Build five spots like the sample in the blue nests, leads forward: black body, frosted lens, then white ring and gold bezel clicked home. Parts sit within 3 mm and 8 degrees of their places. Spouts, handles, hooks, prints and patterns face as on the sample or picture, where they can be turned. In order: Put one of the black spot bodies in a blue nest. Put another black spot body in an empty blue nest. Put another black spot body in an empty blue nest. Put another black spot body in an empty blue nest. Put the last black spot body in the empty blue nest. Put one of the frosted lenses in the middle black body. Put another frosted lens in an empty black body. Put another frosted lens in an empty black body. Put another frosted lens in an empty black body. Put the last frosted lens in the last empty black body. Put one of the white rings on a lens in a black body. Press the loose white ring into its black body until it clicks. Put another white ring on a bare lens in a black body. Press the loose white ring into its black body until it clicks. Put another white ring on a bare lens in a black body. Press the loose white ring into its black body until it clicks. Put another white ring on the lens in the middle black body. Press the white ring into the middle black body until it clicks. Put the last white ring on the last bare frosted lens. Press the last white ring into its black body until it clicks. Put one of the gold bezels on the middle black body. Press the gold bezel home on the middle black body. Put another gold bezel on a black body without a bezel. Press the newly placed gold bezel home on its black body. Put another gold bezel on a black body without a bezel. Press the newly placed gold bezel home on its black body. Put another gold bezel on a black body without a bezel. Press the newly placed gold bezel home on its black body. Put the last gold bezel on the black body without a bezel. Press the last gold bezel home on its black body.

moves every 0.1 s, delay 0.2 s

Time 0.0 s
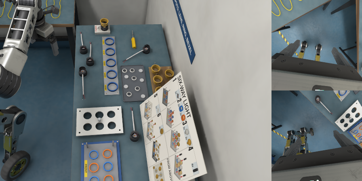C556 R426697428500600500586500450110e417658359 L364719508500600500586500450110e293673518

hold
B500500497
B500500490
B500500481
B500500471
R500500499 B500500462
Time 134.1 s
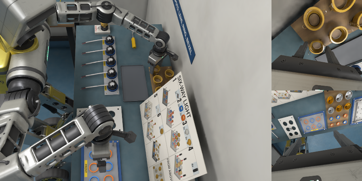C556 R492697321500600500512500401110e431659287 L549764462500600500436500423060e483694487

hold
hold
L500500500500500500497
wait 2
L500496500
L500492500
L500487501
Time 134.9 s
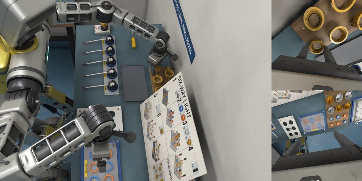C556 R492697321500600500512500401110e431659287 L549764462500600500436500423046e483694487

L498482501
L485479503501500500500
L469480506502500501500e488480536
L457484509503500501500e482480541
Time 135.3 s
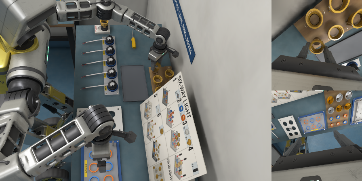C556 R492697321500600500512500401110e431659287 L548758462500600500436500423046e483691489

L451488509503500501500e479483540
L448492510502500501500e477489538
L448494511502500501500e476490534
L448497510503500501500
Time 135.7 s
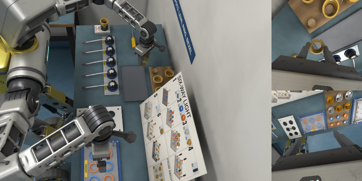C556 R492697321500600500512500401110e431659287 L526751466500600505436503423046e472682510

L448499510503500501500
L448500510503500501500
L449503510
L458508508502500501500e482500515
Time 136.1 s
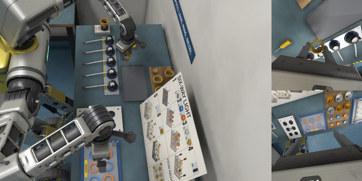C556 R492697321500600500512500401110e431659287 L506750470500600508436506423046e464680519

L470512506503499501500
L484508503
L494503501
hold
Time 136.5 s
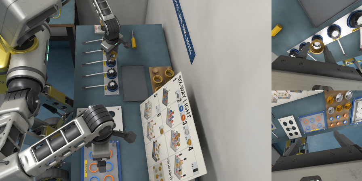C556 R492697321500600500512500401110e431659287 L490753472499599512436509423046e456680526

hold
L500501500
L500502501
L499504504499500500500
L499505506498500500500
